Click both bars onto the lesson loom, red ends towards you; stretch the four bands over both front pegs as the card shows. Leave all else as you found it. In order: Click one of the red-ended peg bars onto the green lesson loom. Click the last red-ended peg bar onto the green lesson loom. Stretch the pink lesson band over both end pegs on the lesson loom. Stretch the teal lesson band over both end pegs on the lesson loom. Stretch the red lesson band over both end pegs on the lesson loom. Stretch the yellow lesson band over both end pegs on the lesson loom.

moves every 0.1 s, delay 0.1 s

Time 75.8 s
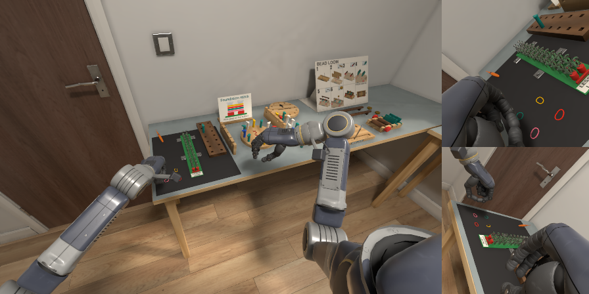C540 R533606363468594512412466532014t515532624i521562626m503562625r487562622l473564610e566622301 L445634365498597526506526404000t517461606i519449608m506457568r490459561l478460555e406611262

L498508504496494499500
L497516510492489499500
L497519512490487499500
L496518512490487498500
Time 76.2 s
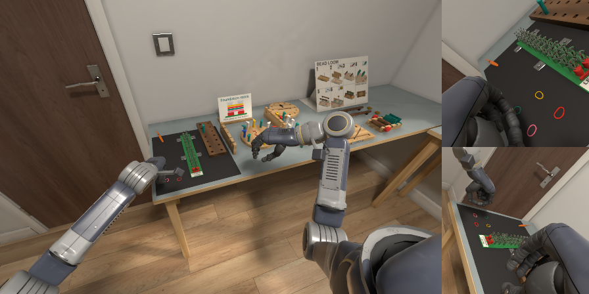C540 R533606363468594512412466532014t515532624i521562626m503562625r487562622l473564610e566622301 L444639368497598518516518403000t517461606i519449608m506457568r490459561l478460555e408610266

L497518510492488498500
L497516508494490499500
L498513504496494499500
L499509501
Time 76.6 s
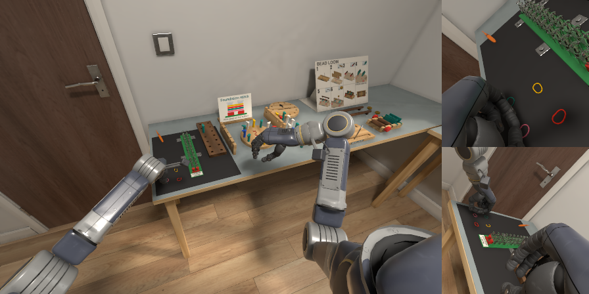C540 R532606363468594512412466532014t515532624i521562626m503562625r487562622l473564610e566622301 L443647371498600506533506406000t517461606i519449608m506457568r490459561l478460555e414607274

L499507499
L500506497500500500500
L503503488e497503495
L507500478e494507489
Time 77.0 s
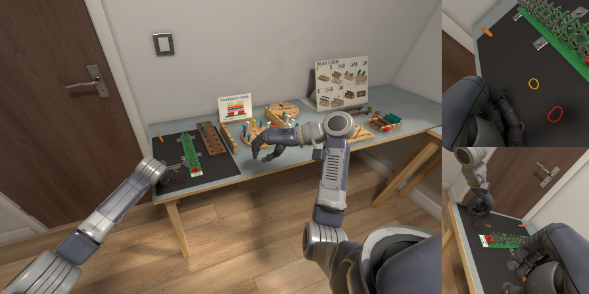C540 R533606363468594512412466532014t515532624i521562626m503562625r487562622l473564610e566622301 L443650371499600505534505406000t517461606i519449608m506457568r490459561l478460555e416608274

L508500472t501496498i501503498m500499499r500499499
L509500471i501504498m500499498r500499498l500499499
L509500473t501496499m500500497l500499498
L508500475m500500497r500499498
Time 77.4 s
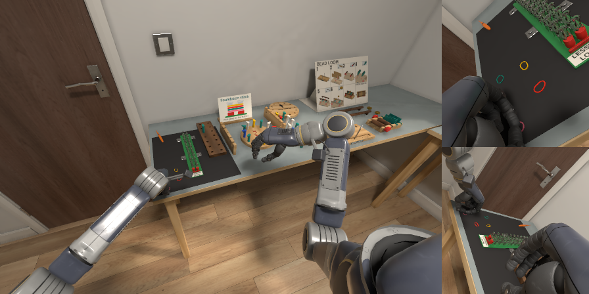C540 R533606363468594512412466532014t515532624i521562626m503561625r487562622l473564610e566622301 L447650360499600505534505406000t518460606i520449607m506456567r490458559l478459554e413613267

L506500481
L504499487
L502494492501500500500e497499499
L500490496503500501500l501500499
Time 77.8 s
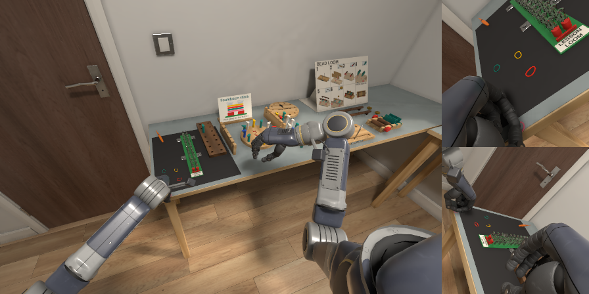C540 R532606363468594512412466532014t515532624i521562626m503561625r487562622l473564610e566622301 L450650352499600505534505406000t518460606i520449608m506456565r490458558l478459553e413616262

L499491496508500503500r500500499
L500496493514500505500
L500497492517500506500
L500497492518500506500
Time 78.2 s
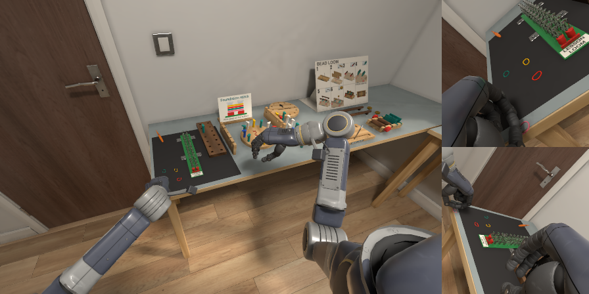C540 R532606363468594512412466532014t515532624i521562626m503562625r487562622l473564610e566622301 L449647351493598520533521408000t518460606i520449608m506456565r490458557l479459552e412619258

L500498492518500506500e504515473
L501499492517500506500e505513473
L500499493517500506500t500498499i500502499m500500501r499500501l500500501e507512473
L500498493517500505500m500500502r500500502l500500502e507511475
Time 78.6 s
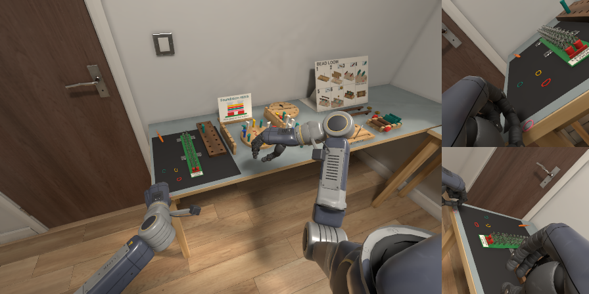C540 R532606363468594512412466532014t515532624i521562626m503562625r487562622l473564610e566622301 L449646349484588545530547417000t518460606i520449608m506456565r490458557l479459552e415626246

L500498495511500503500r500501502l500501502e505507485
L500499498m500500502
Lr500501501
Ll500500501
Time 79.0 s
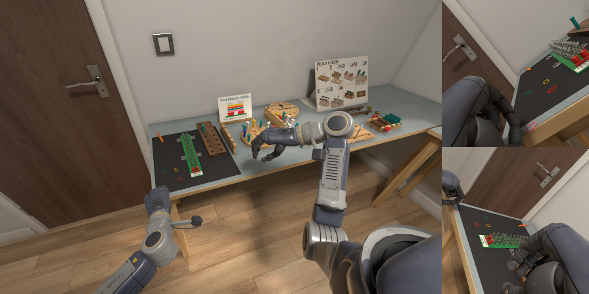C540 R532606364468594512412466532014t515532624i521562626m503561625r487562622l473564610e566622301 L449645348480581556527559424000t517460606i519449608m506456567r490459559l478460554e417629238

L500500500499500500500t500499499m500500501
L499499502493500498500i500501499
L499499505486500495500
L499499507483500494500l501500500
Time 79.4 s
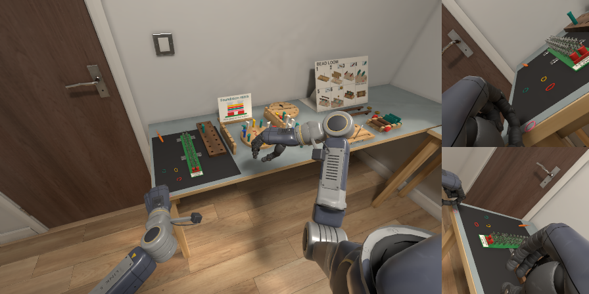C540 R532606364468594512412466532014t515532624i521562626m503562625r487562622l473564610e566622301 L449645349482585549529552420000t517461606i519449608m506456568r490459560l478460555e416628240

L500500506482500494500
L500500506482500495500
L500500506482500495500
L500500506483500494500e496481530
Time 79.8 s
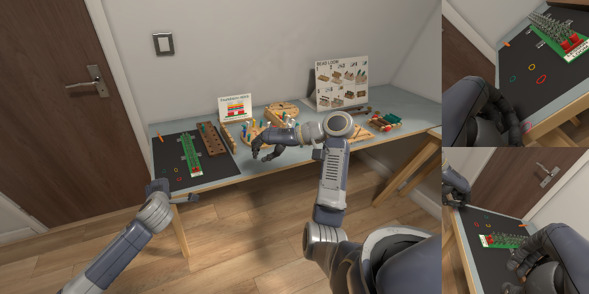C540 R532606363468594512412466532014t515532624i521562626m503562625r487562622l473564610e566622301 L450646351490596525532526409000t517461606i519449608m506456568r490459560l479460555e414623253

L500501506484500494500i501502499
L500504503489500496500
L500507500495500498500
L500508499i500502499
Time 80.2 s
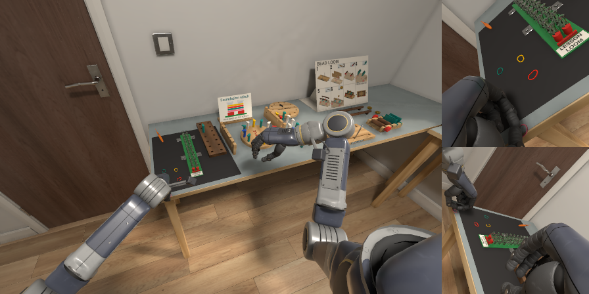C540 R532606363468594512412466532014t515532624i521562626m503562625r487562622l473564610e566622301 L450647352498600505534505406000t517461606i520449608m506456568r490459560l479460555e413616263

L500506499
L500503498
L499500497
L500494497501500500500t501496498i501504498m500500499
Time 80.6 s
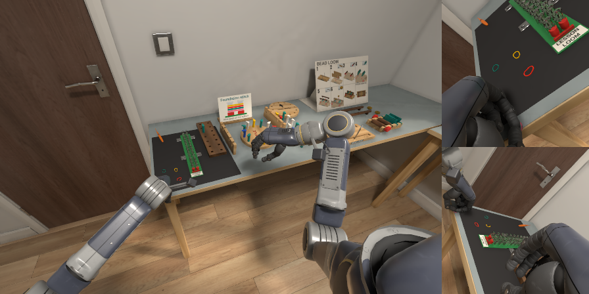C540 R532606363468594512412466532014t515532624i521562626m503562625r487562622l473564610e566622301 L450650352498600505534505406000t517461606i520449608m506456568r490459560l479460555e414617263

L500490497503500501500m500500498r500499499l500500499
L499491496509500503500i500504498r500499498l500499498
L500496494514500505500m500500498
L500498492517500506500r499499498e500514475
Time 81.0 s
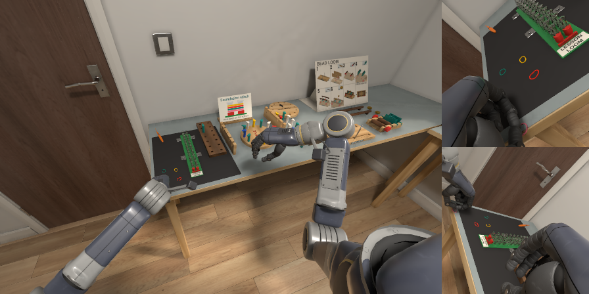C540 R532606363468594512412466532014t515532624i521562626m503561625r487562622l473564610e566622301 L450647351495599514533515407000t517461606i520450608m506456566r490458559l479459553e413618260

L500498492518500506500l500500499
L500498492518500505500
L501498492517500505500
L501498492517500506500t500497499i500502498r500500501l501500501
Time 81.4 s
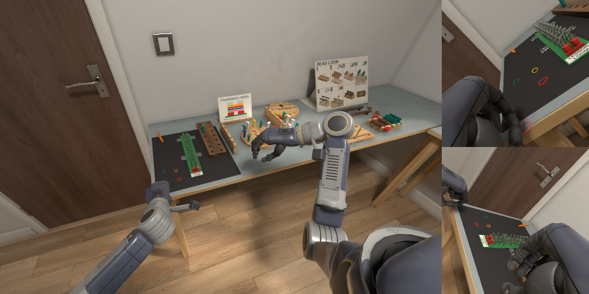C540 R532606363468594512412466532014t515532624i521562626m503562625r487562622l473564610e566622301 L450646349486591539531541414000t517461606i519450608m506456565r490457557l478459552e415625248

L500498493516500506500m500500501r500501502e507510474
L500499496511500504500m500500502l501501502e503505485
Lt501498499i501502499
Lm500500502r500500501
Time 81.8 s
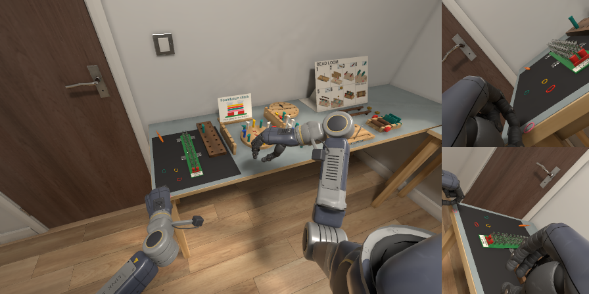C540 R532606364468594512412466532014t515532624i521562626m503562625r487562622l473564610e566622301 L450645348480581555527559424000t517460606i519449607m506456566r490458559l479460554e418629238

L500499499
L500499499501500500500t500499499i500501499r500500501
L499500499506500502500t500501500i499499500m500500502r500500502l500500501
L499502499512500504500t500505500i499493500m500500504l500501504
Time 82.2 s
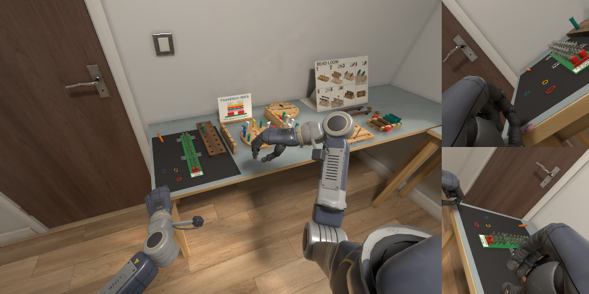C540 R532606364468594512412466532014t515532624i521562626m503561625r487562622l473564610e566622301 L450645348479580557527560425000t517461606i520449608m506456568r490458560l479460554e418630238

L500503498515500505500t500507500i499490500m500500502r500499503
L501502498515500505500i499491500m500500502r500500502l500501504
L501503499515500505500m500500502r500500502
L500503500516500505500m500500504
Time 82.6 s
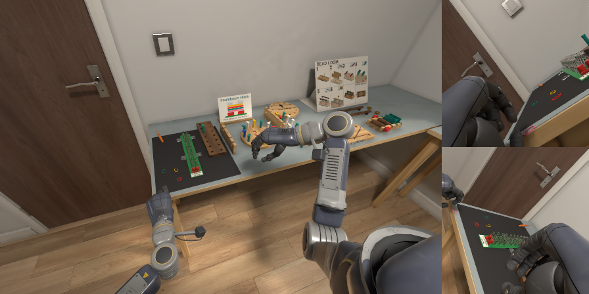C540 R532606364468594512412466532014t515532624i521562626m503562625r487562622l473564610e566622301 L450645349474564572521577439004t517467606i518439608m507456571r490458563l478461559e420631233

L500502499516500505500r500501501
L501502499515500505500t500500501i500501500r500501501
L500502500515500505500
L500502500515500505500r500501501
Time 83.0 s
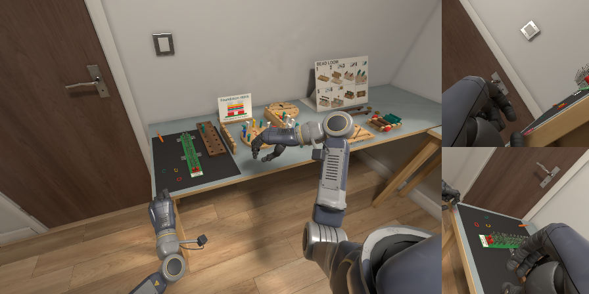C540 R532606364468594512412466532014t515532624i521562626m503562625r487562622l473564610e566622301 L450646349469544585514590459005t517468606i518438608m507456575r490459565l478461560e420631235

L500503499515500505500
L500503499515500504500
L500501499509501502500
L500499499503500501500
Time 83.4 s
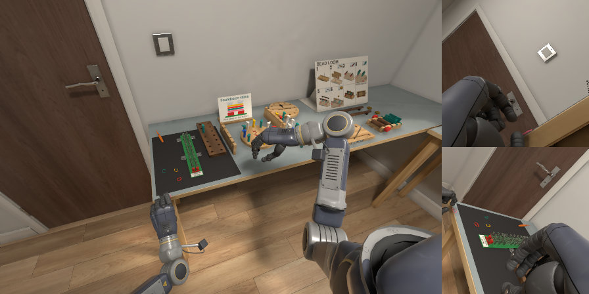C540 R532606364468594512412466532014t515532624i521562626m503562625r487562622l473564610e566622301 L450647349467522592507598479005t517468607i518439608m507456575r490460566l478461560e422630242

L499499499
hold
hold
L499501501
L498502503
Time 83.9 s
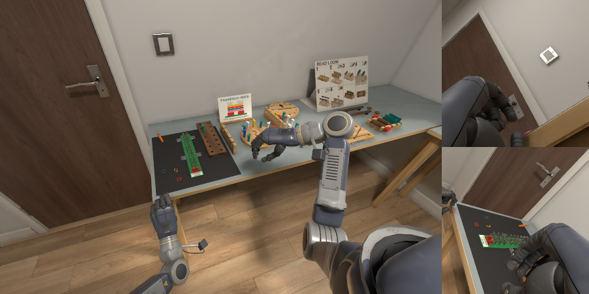C540 R532606363468594512412466532014t515532624i521562626m503561625r487562622l473564610e566622301 L450647349467521592507598480005t517468607i518439608m507456575r490460566l478461560e422630243

L498502503
L499502503
L498502503
L498502502
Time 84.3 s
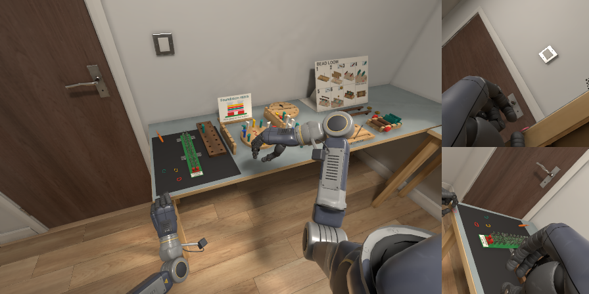C540 R532606364468594512412466532014t515532624i521562626m503562625r487562622l473564610e566622301 L450648351467521592507598480005t517468607i518439608m507456575r490460566l478461560e423630245

L499501501
hold
hold
hold
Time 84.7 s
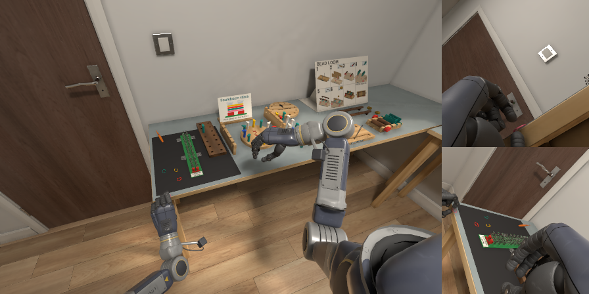C540 R532606363468594512412466532014t515532624i521562626m503562625r487562622l473564610e566622301 L449648352467521592507598480005t517468607i518439608m507456575r490460566l478461560e423629246

Lt500495500i500505500
hold
Li500505500
Li500505500
Li500505500
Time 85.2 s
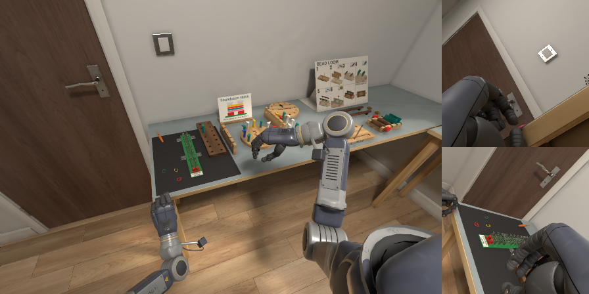C540 R532606363468594512412466532014t515532624i521562626m503561625r487562622l473564610e566622301 L449648352467521592507598480000t517463607i519444608m507456575r490460566l478461560e423629246

Lt500499500i501505500
Lt500498500
Lt500496500i500504499
Lt500495499i500504498
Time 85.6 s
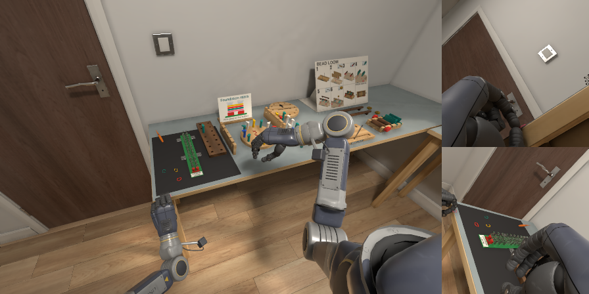C540 R532606364468594512412466532014t515532624i521562626m503562625r487562622l473564610e566622301 L449649352467521592507598480000t517462607i519449608m507456575r490460566l478461560e423629246

hold
Lt500495499
Lt500500499i500501499
Lt501497498i501503498m500500499l501500499
L500494500496500498500t501495496i501506496m500500497r500500497l501499497
L501484502489500496500t501493496i501507496
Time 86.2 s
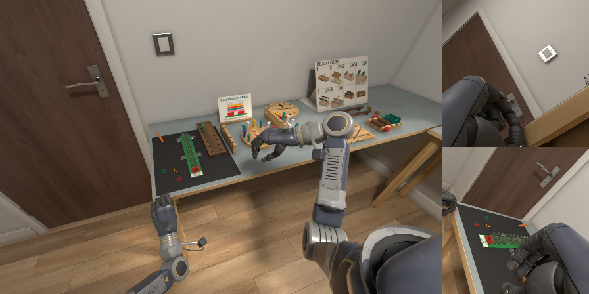C540 R532606364468594512412466532014t515532624i521562626m503561625r487562622l473564610e566622301 L449648352467521592507598480000t517460607i519449608m507456574r490460566l478461560e423629246

L505479506484501495500m500500497r500500497
L510480512483503495500m500500497r500500497l501500498
L514483518483504495500m500500497l501499498
L516484522483504495500m500500497r500500497l500500498
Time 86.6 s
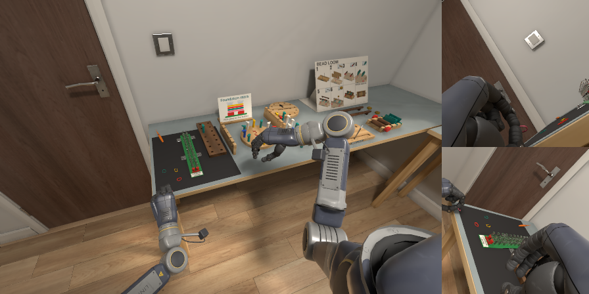C540 R532606364468594512412466532014t515532624i521562626m503561625r487562622l473564610e566622301 L452642355471542586514591460000t518460606i519450608m507456571r490460562l479460556e421630241

L517486524483504495500m500500497r500500497l500500498
L518488526483505495500m500500497l500500498e500486536
L520491528483507496500m500500497r500499497l500499498e498480542
L521494532483508497500m500500497l500499498e500476545
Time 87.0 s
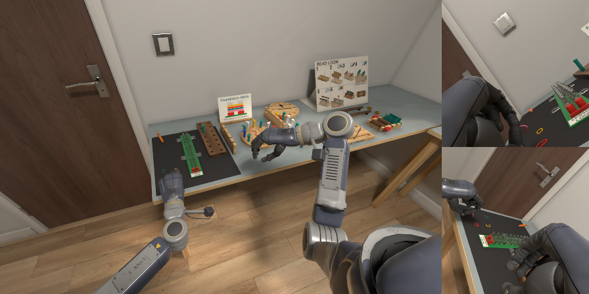C540 R532606364468594512412466532014t515532624i521562626m503561625r487562622l473564610e566622301 L459637366480565573517576437000t518460606i519450608m507456567r490460559l479460554e422627251

L521496533484508497500m500500497e503473545
L520497532485508498500m500499498r500499499l500499499e505471541
L516498527488508498500l500499499e506473534
L512499520491506498500r500498499
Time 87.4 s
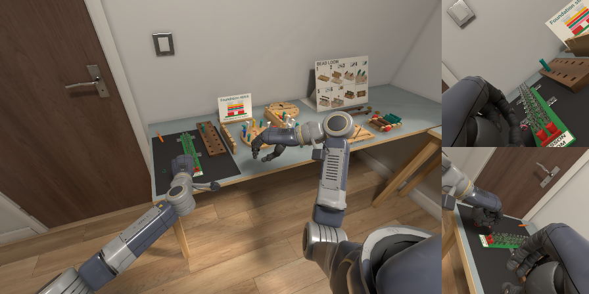C540 R532606363468594512412466532014t515532624i521562626m503561625r487562622l473564610e566622301 L469636380491582557511558419000t518460606i519450608m507456563r490459557l478459552e423615270

L506499512494503499500
L502499505
hold
hold
